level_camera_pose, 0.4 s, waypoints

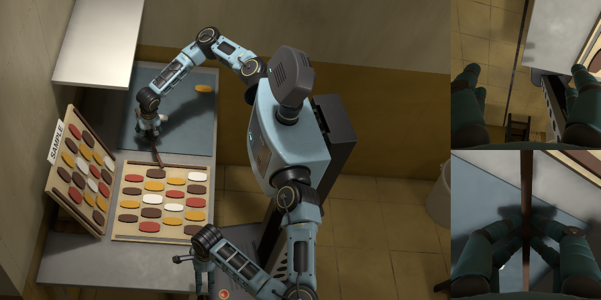R -127 1573 1184, 0 100 0, -90 0 -43, 7, tips 19 -11 131, 19 12 131, -19 12 131, -19 -12 131. L 88 1457 588, 0 100 0, -20 0 98, 112, tips 19 66 131, 19 -66 131, -19 -66 131, -19 66 131. Base. Camera 1628, 9 81 58, 99 -11 0
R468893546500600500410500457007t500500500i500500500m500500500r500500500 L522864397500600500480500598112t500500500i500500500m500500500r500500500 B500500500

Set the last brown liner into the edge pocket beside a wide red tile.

R481893501500600500438500421000t500507498i500489496m500490496r500509497
